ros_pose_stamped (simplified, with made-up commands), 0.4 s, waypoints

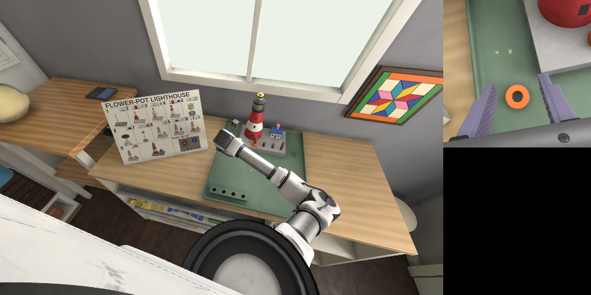R 767 154 65, 62 3 -79, 8 -100 2, 50. Base. Camera 242 25 698, 60 20 -78, 32 -95 0
pose: {position: {x: 0.7666, y: 0.1542, z: 0.0646}, orientation: {x: -0.944, y: -0.040, z: -0.326, w: 0.005}}
gripper: {position: 0.0498}
base: {forward: 0.0000, left: 0.0000, turn_left: 0.000}

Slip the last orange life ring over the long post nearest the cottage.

pose: {position: {x: 0.7636, y: 0.1599, z: 0.0252}, orientation: {x: -0.945, y: -0.040, z: -0.326, w: 0.006}}
